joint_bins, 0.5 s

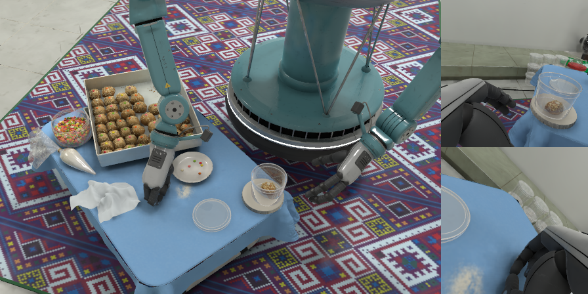R joints 49 25 -87 47 -29 -31 119, 511 -266 2, 2 -3 -100, 99 -12 3, 0, tips 18 37 106, 19 53 108, 7 43 69. L joints 23 18 -57 48 21 27 58, 375 75 37, 3 -75 -66, -100 -4 0, 92, tips 15 7 124, 21 -100 125, 4 -100 125. Torso joints 24. Camera 1102 39 851, -67 -18 -72, -28 96 2

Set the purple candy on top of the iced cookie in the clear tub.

129 131 126 134 132 125 126 0 128 128 128 128 128 128 128 128 128 128 128 128 127 128 129 128 245 128 128 128 128 128 128 128 128 128 128
